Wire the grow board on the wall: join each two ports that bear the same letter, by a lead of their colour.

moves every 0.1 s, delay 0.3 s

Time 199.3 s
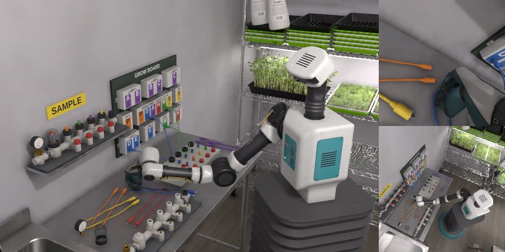C524 R440747631500600500430500571000t518537607i520552608m507544574r490541566l479539559e537712611

Rt500506497i501494497m500500497r500500497l500501498
Rt500508496i501493496l501500497
Rm500500497l501500497
Rm500500497r500500497l501501498
Rm500500497l500500498
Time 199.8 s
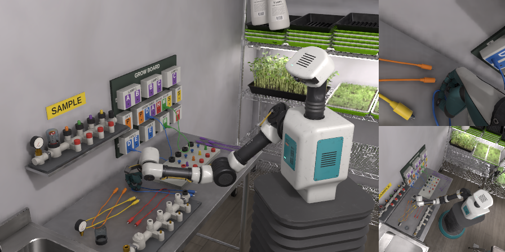C524 R440747631500600500429500571000t518537607i519552608m507544573r490541564l479540558e537712611

Rm500500497r499500497l500500498
Rt501509495i502492495m500500497r499500497l500500498
R501497499t502515491i503487491m500500497l500501498
R501494499t502519488i504483488m500500497r500501498l500501498
R501491499m500500497r500501498
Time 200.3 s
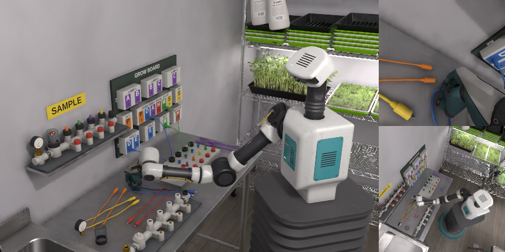C524 R440747631500600500430500571000t518538606i519552607m507544568r490540560l479540554e537712611

R501489500t502519487m500501498l500501499
Ri504483487m500501498r500501499l500501499
R501495500r500501499
Rr500501499
Rr500501499
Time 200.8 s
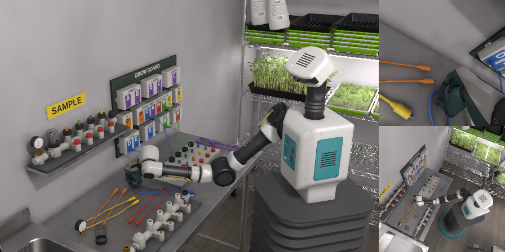C524 R440744631500600500429500571000t518538607i519551608m507544564r490541557l478541552e537712611

hold
hold
R503494499501501501500
R504488498502501501500
R507479497503502502500
R511469497505502504500
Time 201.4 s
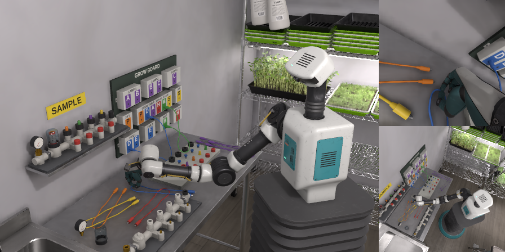C524 R440744631500600500430500571000t518538606i519551608m507545563r490543556l478542551e537712612

R516463497507504505500
R519458497508505506500
R520457497509505507500
R520457497510505508500
R521459497511506509500
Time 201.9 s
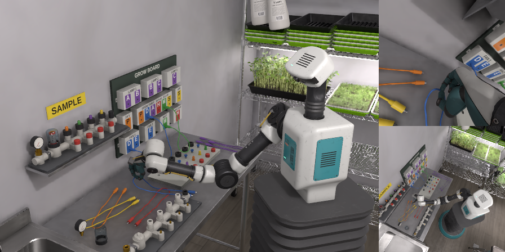C524 R445731631494599509434489574000t518538606i519551608m507545563r490543556l478542551e539714610

R521459496512506509500
R522459496513506509500
R522458497513506509500
R521459497513506509500
R520459498513507508500
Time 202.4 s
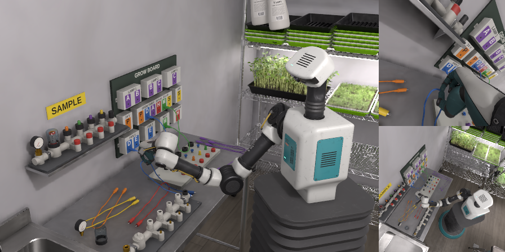C524 R454709630480594529445465575000t518538606i519551608m507545563r490543556l478542551e543717604

R518459498512506508500
R515457498512505508500
R511456499512505507500
R507456499511504506500
R504458498510503505500
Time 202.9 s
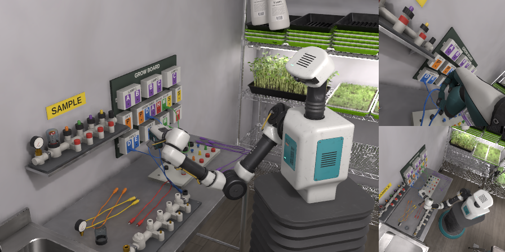C524 R464687630470581551460441570000t518538606i519551608m507545563r490543556l478542551e545718596

R503463498509503505500
R503472498507502503500
R503482499505501502500
R502491499
hold
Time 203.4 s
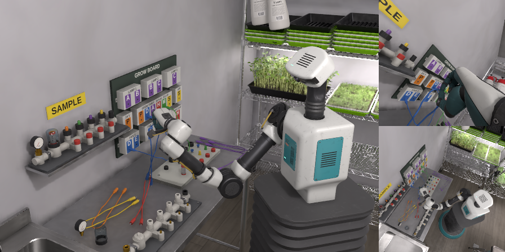C524 R466667630467567567471426560000t518538606i519551608m507545563r490543556l478542551e540713591

hold
hold
hold
R502498499
hold
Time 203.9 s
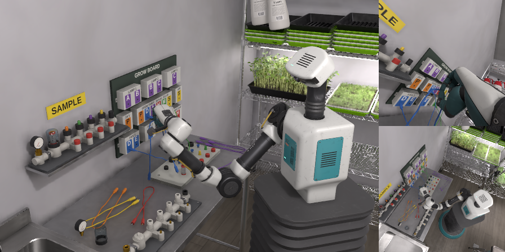C524 R466664630467564569472424558000t518538606i519551608m507545563r490543556l478542551e539712591

hold
hold
hold
hold
hold
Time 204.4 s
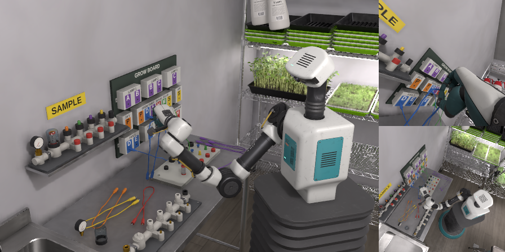C524 R467664630467564569472424558000t518538606i519551608m507545563r490543556l478542551e539712591

hold
hold
hold
hold
hold
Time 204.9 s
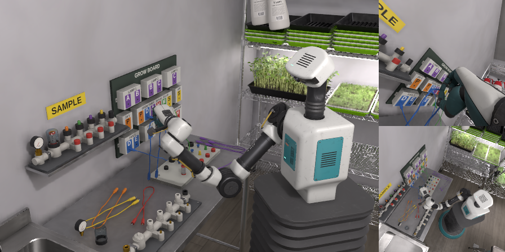C524 R467664630467565569472424558000t518538606i519551608m507545563r490543556l478542551e539712591

hold
hold
hold
hold
hold
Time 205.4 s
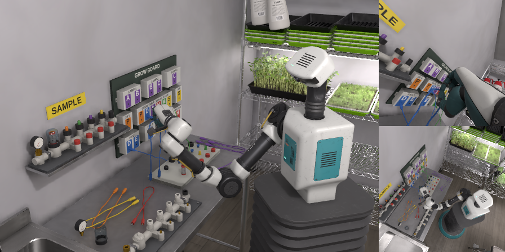C524 R467664630467565569472424558000t518538606i519551608m507545563r490543556l478542551e539712591

hold
hold
hold
hold
hold
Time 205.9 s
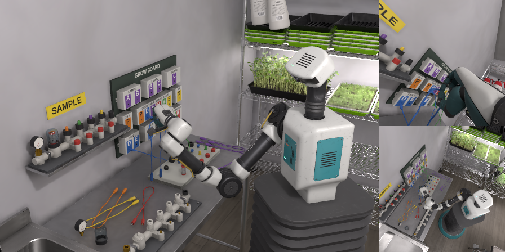C524 R467664630467565569472424558000t518538606i519551608m507545563r490543556l478542551e539712591

hold
hold
hold
hold
hold
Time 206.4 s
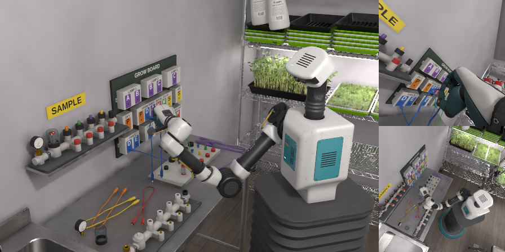C524 R467664630467565569472424558000t518538606i519551608m507545563r490543556l478542551e539712591

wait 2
R499498500501500501500
R496498501
R492498503502500502500
R488498504503499504500
R483499507504499505500
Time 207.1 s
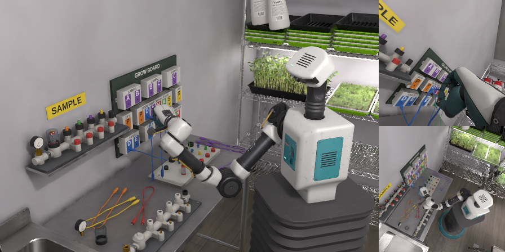C524 R466664630466564569472423558000t518538606i519551608m507545563r490543556l478542551e539712591

R479500509504499505500
R474502513505498506500
R471506515505497507500
R472514516504497506500
R477521514503497505500
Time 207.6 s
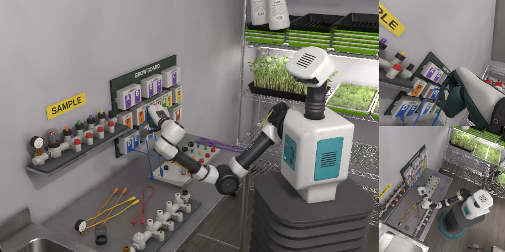C524 R458664634462558572477419553000t518538606i519551608m507545563r490543556l478542551e537712597

R487526507
R496527501500499501500
R503524494497499499500
R507521491495500498500
R510519487494500496500
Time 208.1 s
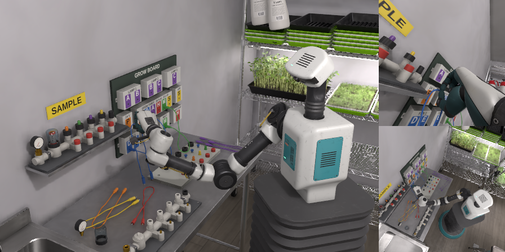C524 R445673641454550574482414547000t518538606i519551608m507545563r490543556l478542551e538713607

R512520484492500495500
R515523479489500493500
R517525475487500492500
R516528472485501491500
R515533470483503490500
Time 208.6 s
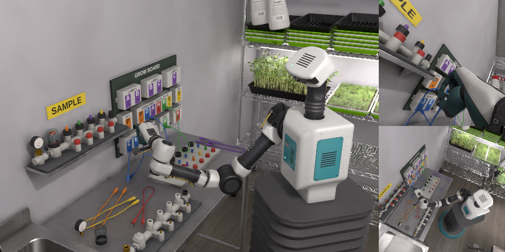C524 R448685636456558568477419555000t518538606i519551608m507545563r490543556l478542551e543717603

R513534468482504490500
R511534467482505490500
R509533466483506490500
R508533465483507490500
R505532466483507491500
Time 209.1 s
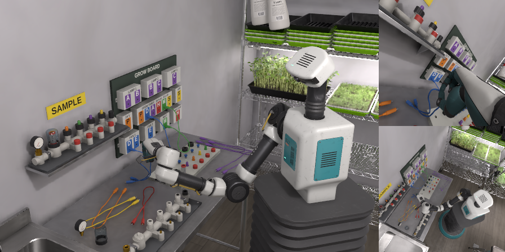C524 R456703621469581550468442575000t518538606i519551608m507545563r490543556l478542551e547718590

R503533467483507492500
R500530472485507494500
R499528476486507495500
R498524481487507496500
R498521484489506497500
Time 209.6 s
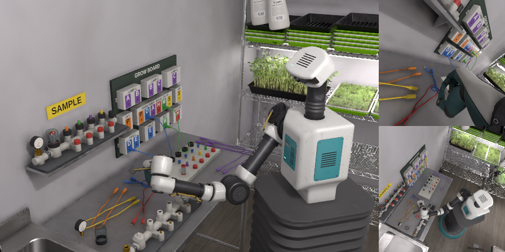C524 R459722603489596525471473592000t518538606i519551608m507545563r490543556l478542551e545713580

R499517488491506497500
R501513490493505497500
R501507493495503498500
R501504495
R501501498499501500500
